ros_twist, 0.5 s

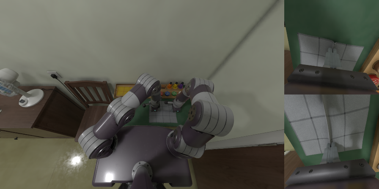R 353 -280 25, 0 0 -100, 100 0 0, 2. L 358 -100 24, 0 1 -100, 100 0 0, 2. Base. Head 0 58. Camera 12 -3 847, 53 0 -85, 0 -100 0

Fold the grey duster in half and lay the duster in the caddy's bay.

right_twist: {linear: {x: 0.000, y: 0.001, z: 0.117}, angular: {x: 0.00, y: 0.00, z: 0.00}}
right_gripper: {position: 0.003}
left_twist: {linear: {x: 0.000, y: -0.002, z: 0.116}, angular: {x: 0.00, y: 0.00, z: 0.00}}
left_gripper: {position: 0.003}
cmd_vel: {linear: {x: 0.000, y: 0.000}, angular: {z: 0.000}}
head: {pan: 0.00, tilt: 0.00}
